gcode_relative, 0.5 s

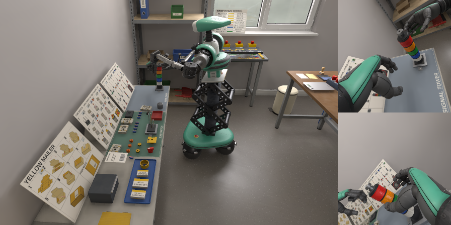R 455 91 196, 21 98 -3, 98 -21 0, 65, tips 15 6 124, 21 87 125, 4 87 125, -13 88 122, -27 88 109. L 449 311 225, 0 0 -100, -69 72 0, 47, tips 15 -16 124, 24 -78 125, 6 -78 125, -10 -40 66, -22 -39 59. Base. Camera -273 1862 942, 30 -78 -55, -94 -35 -1

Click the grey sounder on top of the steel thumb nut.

T1 G91 G1 X-16.3 Y-69.1 Z0.3 A-0.1 B-0.2 C0.3 S65.8
T2 G91 G1 X-18.6 Y40.2 Z-32.9 A0.0 B-0.1 C32.6 S51.9
T2 M100 (thumb) -0.2 2.2 0.0
T2 M100 (index) 0.0 -1.6 0.0
T2 M100 (middle) 0.0 -2.1 0.0
